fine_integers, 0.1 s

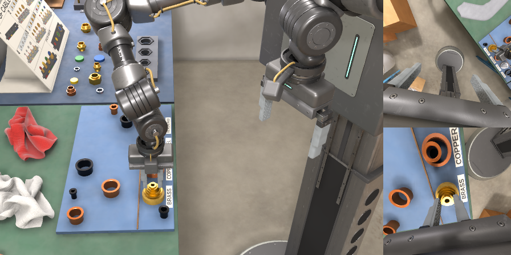R 427 -220 68, 0 0 -100, -83 55 0, 27. L 363 136 465, 0 0 -100, 0 -100 0, 110. Camera 895 547 1020, -47 -60 -65, -80 60 2
42707,-22045,6753,14841,-27637,-31,2672,36255,13595,46497,31409,24,3,11000

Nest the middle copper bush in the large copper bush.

42707,-22049,7098,14838,-27646,-36,3373,36259,13581,46498,31408,50,2,11000
